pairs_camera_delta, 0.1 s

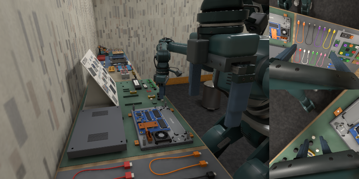R 150 30 894, 5 93 37, -36 36 -86, 36. L 139 23 305, 5 93 37, 15 36 -92, 110. Base. Camera 407, -5 -93 -37

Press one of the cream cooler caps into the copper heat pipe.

R: position x=+0 y=+6 z=+2 grip=-11 | base forward=+0 left=+0 turn_left=+0.0
